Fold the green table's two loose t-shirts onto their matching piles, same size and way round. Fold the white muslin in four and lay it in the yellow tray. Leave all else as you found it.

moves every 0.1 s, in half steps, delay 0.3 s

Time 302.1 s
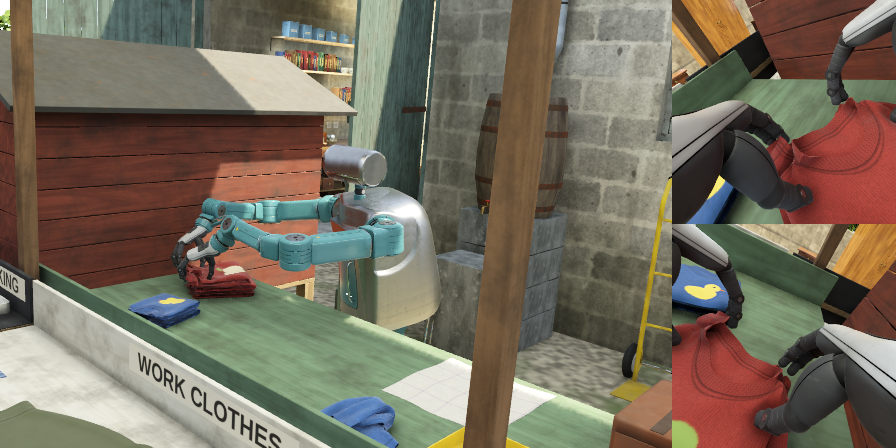C512 R383664811514595472415497447060t515509624i522585625m504584625e440631896 L395664783491595530598503520060t515490624i521416625m504416625e475624721

R492488498499500504500t500498500i500502500m500502500 L493488496t500502500i500498500
R492486500t500499500 L495486495497500503500
R494484501498500501500 L497484497
R496480501500500500500 L497480497500500500500
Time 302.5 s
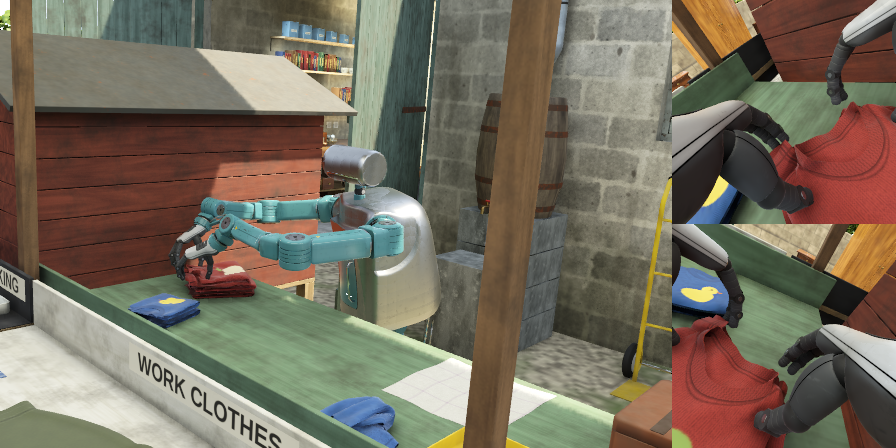C512 R382663811512595472415495447062t515508624i522585625m504586625e439631895 L393663782490595529598505520063t515492624i521414625m504414625e475624721

R497476503501500496500 L499476498503500497500
R497472503501500494500 L501472496503500495500
R497468503503500495500 L501468494501500494500
R499466504503500495500 L503466495501500494500
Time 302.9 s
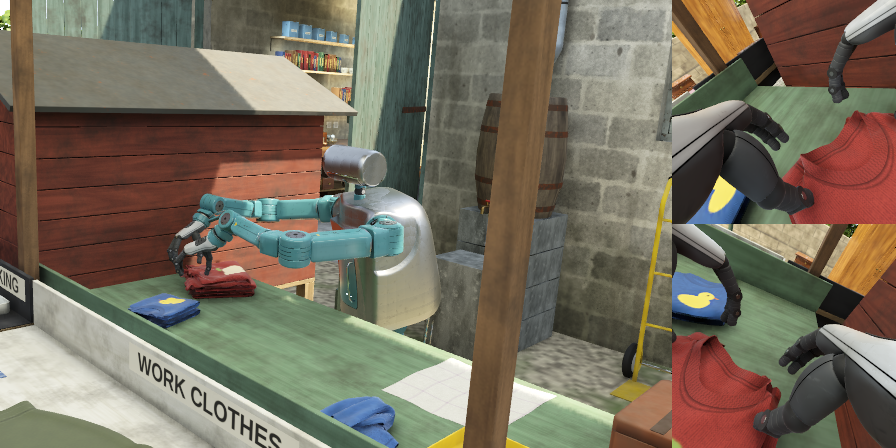C512 R380659811512595471415495447064t515507624i522587625m504587625e439630894 L392659781489595529598505519064t515493624i521414625m504414625e475622721

R501468504501500494500e495474495 L503468495504500493500
R501468504502500492500 L503470495504500493500
R502470507504500491500 L507470496504500493500
R506472508504500491500 L511472497502500490500
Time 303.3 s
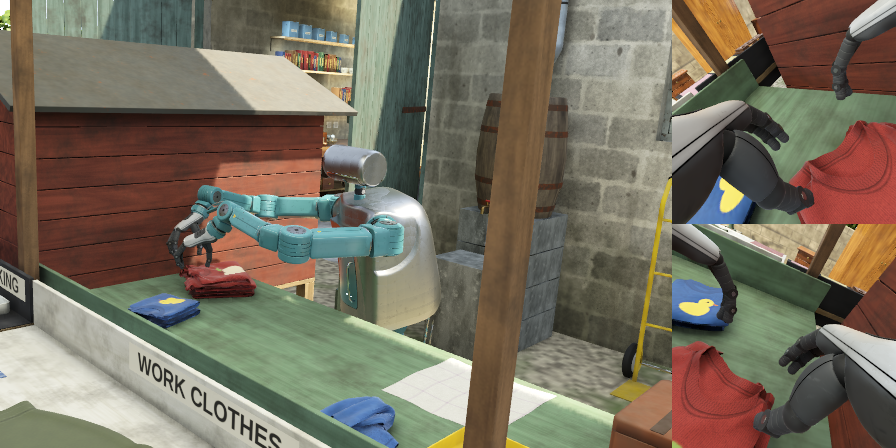C512 R380652812516595473415499447064t515507624i522587625m504587625e438626892 L393652780493595531598501519064t515493624i521414625m504414625e475619721

R510472511504500491500 L513470497502500490500
R513472514504500491500 L518472500504500491500
R515472516504500491500 L521474499504500491500
R516472518504500491500 L523472499504500491500e506478493
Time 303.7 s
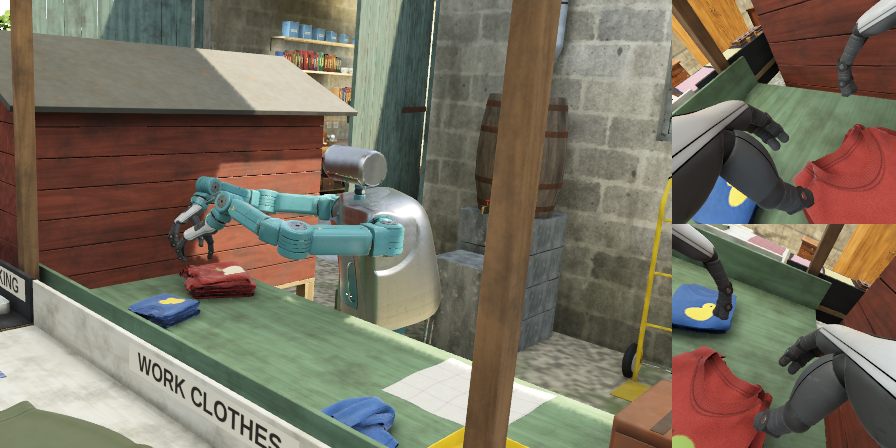C512 R381646813523594475415506447064t515507624i522587625m504587625e437621891 L395646779500594533598494519064t515493624i521414625m504414625e475615721

R518472519504500491500 L527472500504500491500
R521474522504500491500 L531474501502500490500
R523474522504500491500 L533474500502500490500
R525474525502500490500 L534474502504500491500
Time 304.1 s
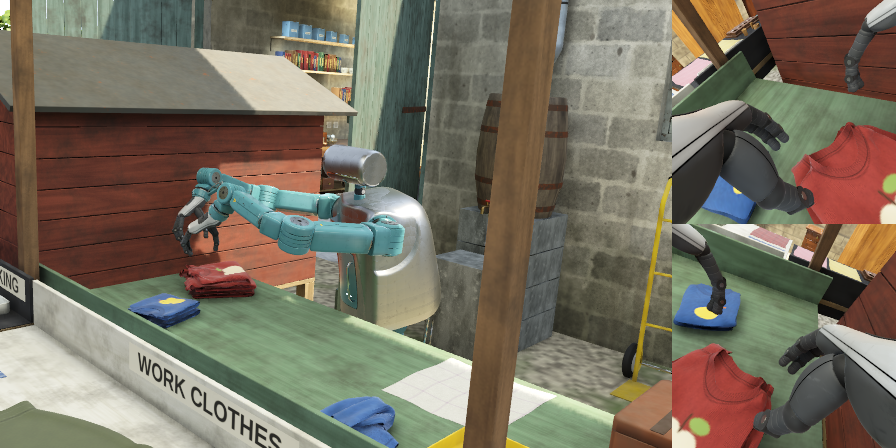C512 R385640817529593478416514447064t515507624i522587625m504587625e437617891 L400640779506593536597487519064t515493624i521414625m504414625e475611720

R523476524502500490500 L533476502504500491500
R515486516 L520486501
hold
L500500500500500498500
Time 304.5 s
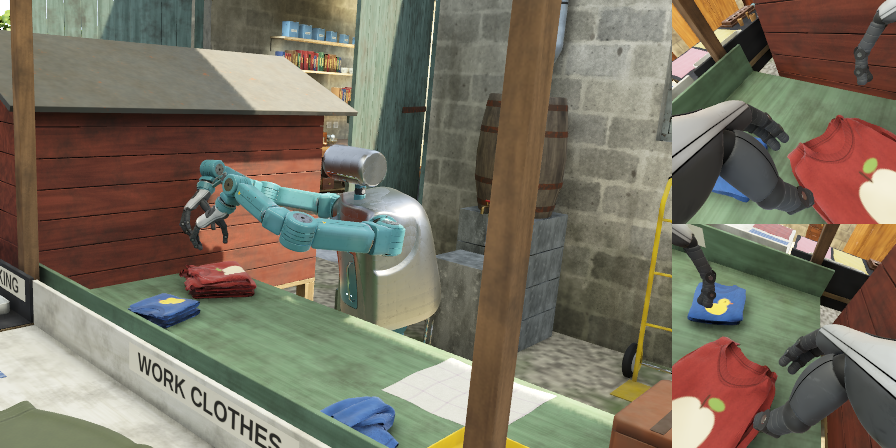C512 R390634822535591480417521448064t515507624i522587625m504587625e438614893 L407634779512592538596480519064t515493624i521414625m504414625e477608718

hold
hold
R504526517502506507500 L515526491495494505500
R508554535502512515500 L531554483487488509500
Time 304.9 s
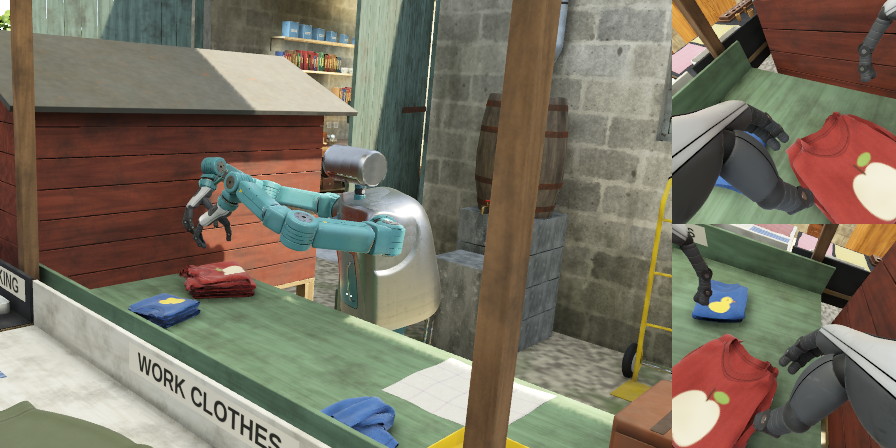C512 R392633824537591481417522448064t515507624i522587625m504587625e438614895 L409633779514591539596477519064t515493624i521414625m504414625e477608718

R510562542502516519500 L535564482485484511500
R511560538502516519500 L531560485485484511500
R509558531504514517500 L526556486485484511500e513512481
R508554527504514517500 L524554487485484511500
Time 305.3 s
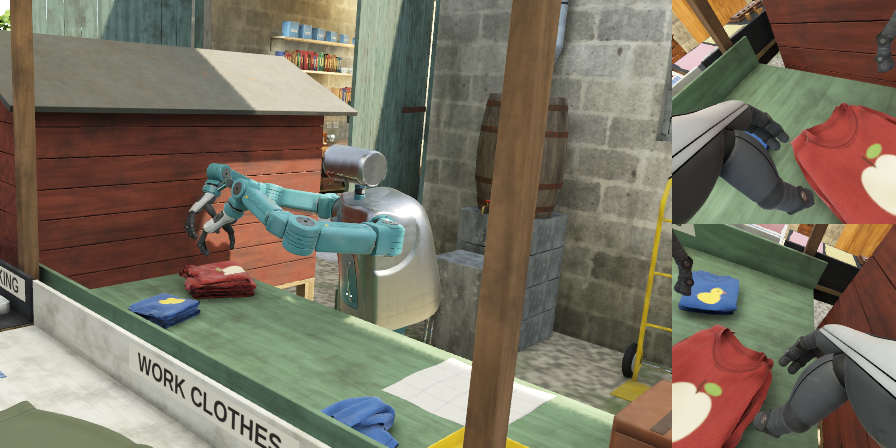C512 R392640828529594480413517453064t515507624i522587625m504587625e441617901 L413640777508594534595483526064t515493624i521414625m504414625e479610714

R507550520502516517500e526512537 L520552493485484511500
R507550514502516515500 L515550498487486509500
R504548507501508511500 L509548498492492506500
R503546503 L504548499
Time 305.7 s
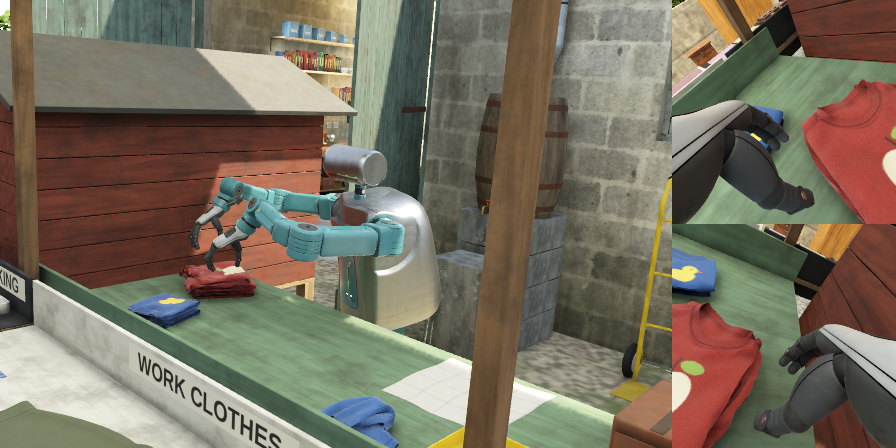C512 R394653835513597480407505464064t515507624i522587625m504587625e447623912 L418653774496597524592495539064t515493624i521414625m504414625e482614709

R503546503 L502546500
R503544503 L502542500
R502534500 L502534500e500510500
R502526500 L502528500
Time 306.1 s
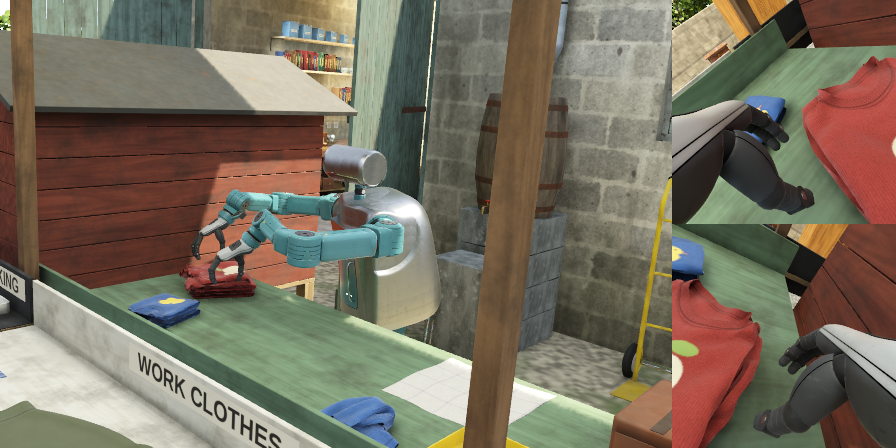C512 R395663836506598480405500469064t515507624i522587625m504587625e451626917 L420663773491598519590500543064t515493624i521414625m504414625e482619710

R501518496 L499516504
R502510490 L498510510
R505504487 L495504513
R505500487 L495502513
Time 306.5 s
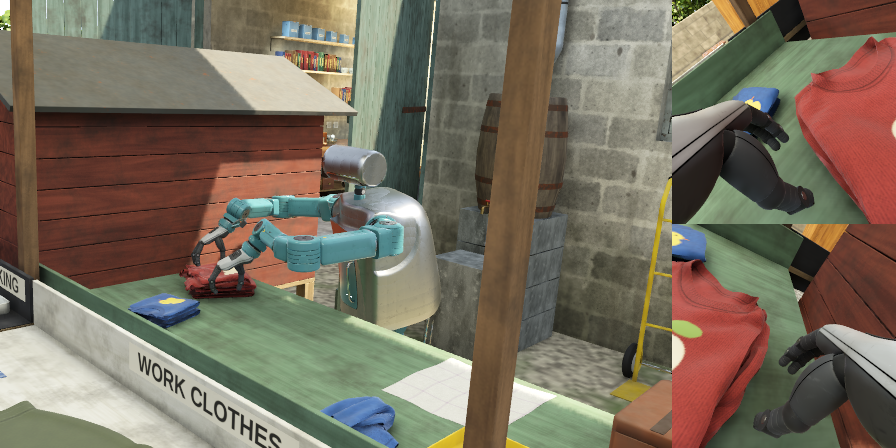C512 R395670837506598480405500469064t515507624i522587625m504587625e452629917 L420670773491598519590500543064t515493624i521414625m504414625e482622709

R506500485 L494500515
R506500483 L494498517
R508500483 L494498517
R506498485 L492500515
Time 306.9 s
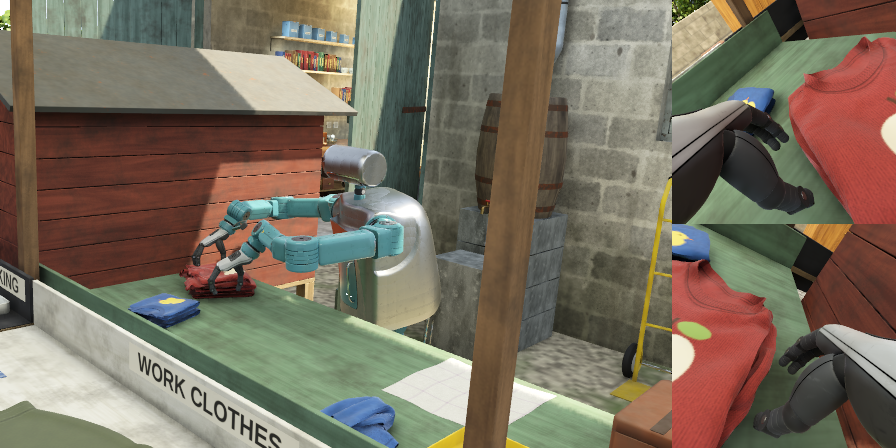C512 R396671834506598480405500469064t515507624i522587625m504587625e451630916 L419671776491598519590500543064t515493624i521414625m504414625e480623712

R506498485 L494500515
R505500487 L495500513
R505500489 L495500511
R504500491 L496500509
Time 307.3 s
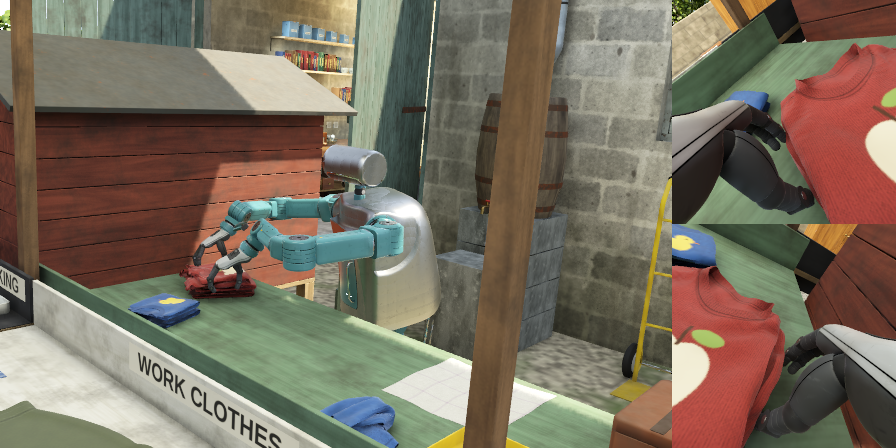C512 R397671830506598480405500469064t515507624i522587625m504587625e449630914 L418671780491598519590500543064t515493624i521414625m504414625e478623715

R504498493 L499498506
hold
R501498496500500500500
L500500502
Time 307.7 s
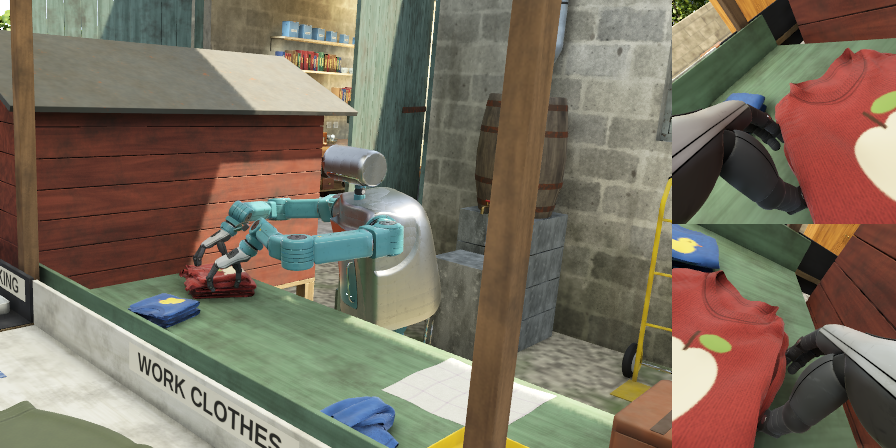C512 R398671828506598480405500469064t515507624i521587625m504587625e448631912 L417671782491598519590500543064t515493624i521413625m504414625e477623717

Li501500500
hold
Ri501499500
hold
hold
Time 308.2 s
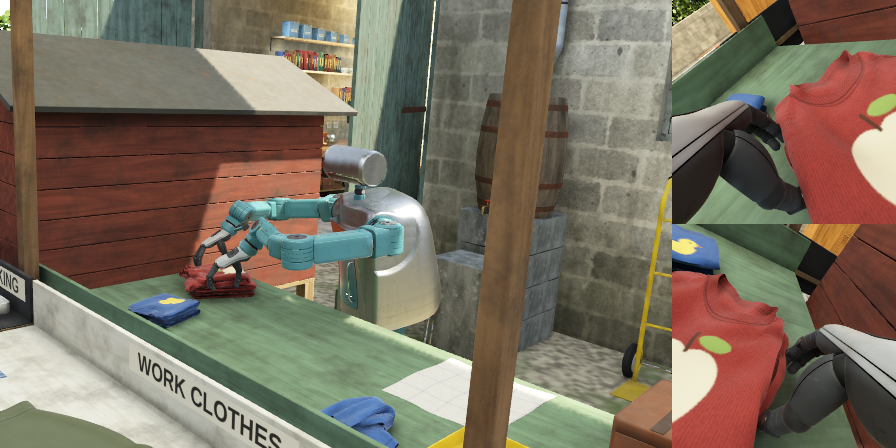C512 R398670828506598480405500470064t515507624i521587625m504587625e448631912 L417670782491598519590500543064t515493624i521413625m504414625e477623717

R498500510 L505500489
R493500521e509490515 L509500480i500500501
R490498524 L510498478
R491498520 L509498480
R492498517i499500500 L506498483i500500499
R495496513 L503494486
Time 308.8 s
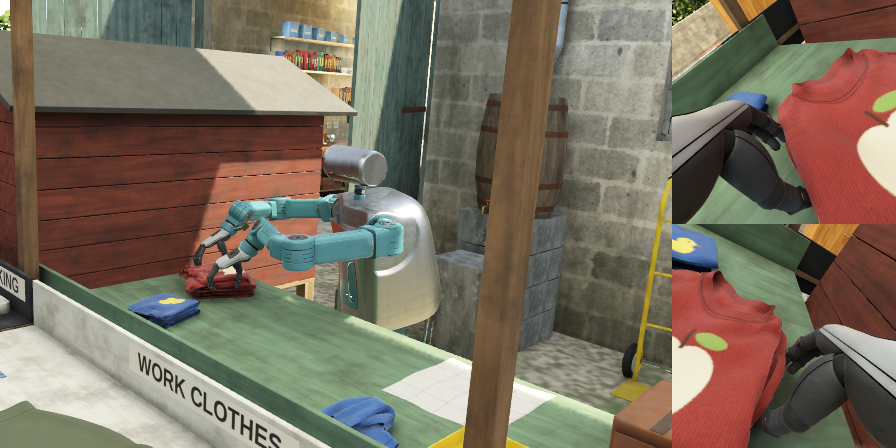C512 R398670830506598480405500470064t515507624i522586625m504587625e449630913 L418670780491598519590500543065t515493624i521413625m504414625e478623715

R496486509 L500484490
R495474505 L499474494
R495458503 L499460496e500470498
R496446501 L499448498
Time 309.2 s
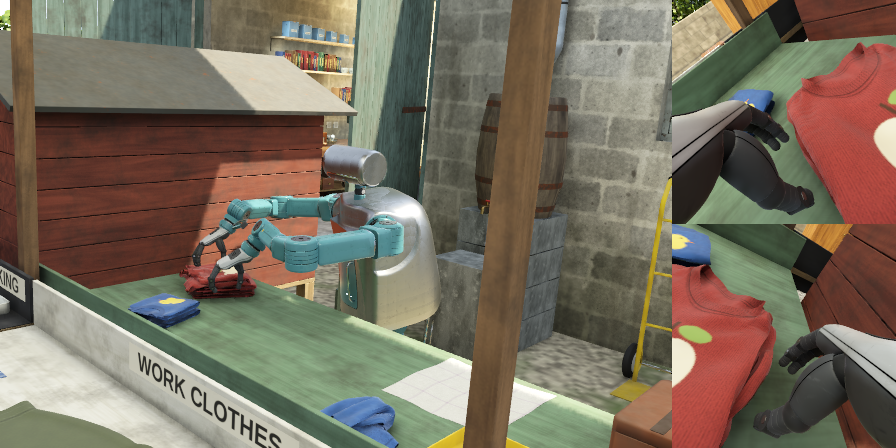C512 R396670834506598480405500469064t515507624i521586625m504587625e450629916 L419669776491598519590500543064t515493624i521413625m504414625e480623712

R496442501 L499442498
R496444499 L497444497
R497448497499494496500 L495448497503504497500
R497452495496490491500 L495452497507510496500
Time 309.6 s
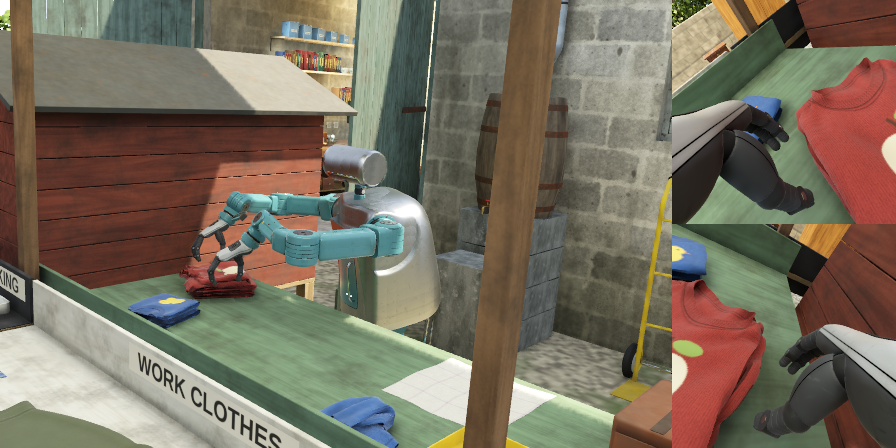C512 R395661835506598480405500470064t515507624i521586625m504587625e450626915 L419661775491598519590500543065t515493624i521413625m504414625e480617711

R496454491497488489500 L493454496509514496500
R495454488496488491500 L490456498510514494500
R496458484496486491500 L490456500510512494500
R496458483496486491500 L487456501509512496500
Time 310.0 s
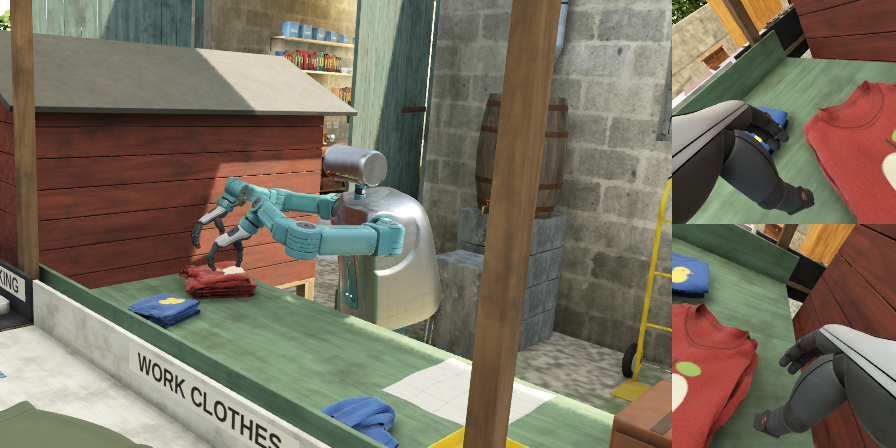C512 R395650834510597479406502466064t515507624i521586625m504587625e448622914 L418650775493597522592498540065t515493624i521413625m504414625e481613711

R495458480499488489500e483476469 L487456501509512496500e502482500
R496456476499488489500 L487458503509512496500e499482504
R496458474496488491500 L485458502509512496500e496486507
R496464474496488491500 L485464502509512496500e493490511
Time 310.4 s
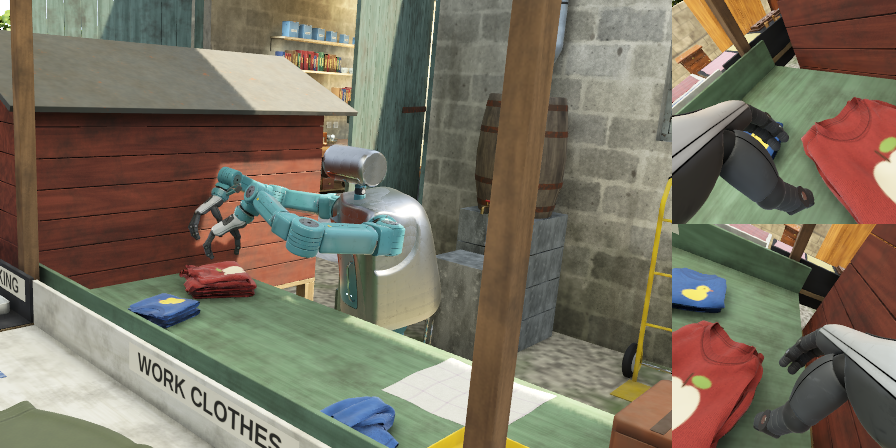C512 R394640831519596478410508456064t515507624i521586625m504587625e445619908 L416640775499596529595491530065t515493624i521413625m504414625e482610710

R498476483 L489476501507508498500
hold
R500500502500500500500
hold
